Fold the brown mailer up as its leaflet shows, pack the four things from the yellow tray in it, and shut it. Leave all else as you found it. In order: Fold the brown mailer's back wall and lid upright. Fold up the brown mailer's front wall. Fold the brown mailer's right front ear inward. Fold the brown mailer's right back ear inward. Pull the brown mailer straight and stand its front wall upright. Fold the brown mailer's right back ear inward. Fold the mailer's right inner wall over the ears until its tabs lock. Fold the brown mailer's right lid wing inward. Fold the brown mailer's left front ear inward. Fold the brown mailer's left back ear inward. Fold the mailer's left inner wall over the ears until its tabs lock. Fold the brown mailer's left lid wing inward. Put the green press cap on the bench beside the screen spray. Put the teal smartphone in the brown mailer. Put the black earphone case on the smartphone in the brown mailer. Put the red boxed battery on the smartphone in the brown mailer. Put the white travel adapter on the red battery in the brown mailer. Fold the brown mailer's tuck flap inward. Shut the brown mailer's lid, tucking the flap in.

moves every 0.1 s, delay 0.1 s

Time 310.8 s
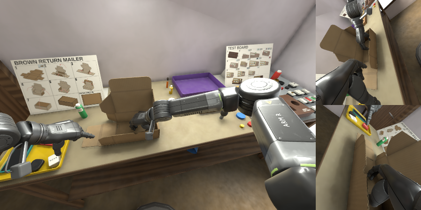C543 R480631342502599516405497530047t514520623i523583625m506580625r490540559l479540554e576558322 L424608308481597513424494435072t515512623i515394624m506456575r490460566l479461560e365568228

Rm500502500r499501502l500500502
Rt501492501r500500502
Rr500500503l500499503
Ri500500501m500501500
Rr500500502
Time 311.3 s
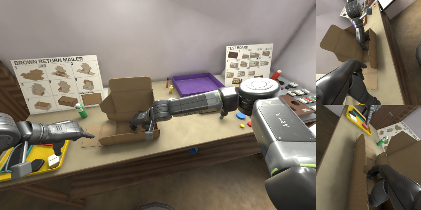C543 R480631342503599516405498530049t514519623i523583625m506583625r490541562l478540557e576558322 L424608308481597513424494435072t515512623i515394624m506456575r490460566l479461560e365568228

Rl501499501
Rt501491501r500499502
Rl500500501
Rl500500501
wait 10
L506499508499493498500
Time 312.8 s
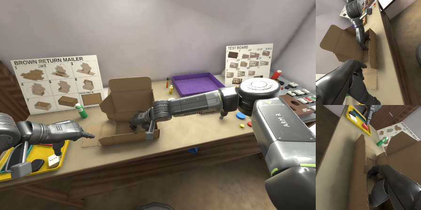C543 R480631342502599516405497530049t514519623i523583625m506583625r490540565l479539558e576558322 L424608308481597513424494435072t515512623i515394624m506456575r490460566l479461560e365569228

L510498515499485496500
L513498520499480495500
L513498520499480495500e507506523
L513498520498480494500
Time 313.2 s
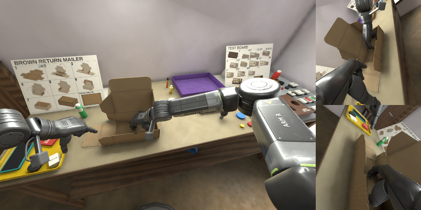C543 R480631342502599516405497530049t514519623i523583625m506583625r490540565l479539558e576558322 L428608313485599508440497420072t515512623i515394624m506456575r490460566l479461560e367572235

L513497520498480494500
L513498519499480494500
L513498519499480495500
L513498519499480495500
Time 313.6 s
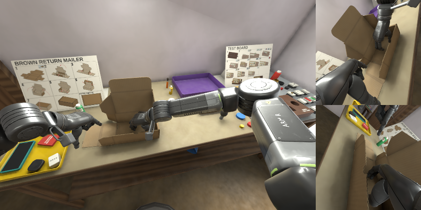C543 R480631342502599516405497530049t514519623i523583625m506583625r490540565l479539558e576558322 L432607319491600503460499408072t515512623i515394624m506456575r490460566l479461560e370574243

L513498520499480495500
L511498520499482495500
L510498521499484495500
L505498523499489497500
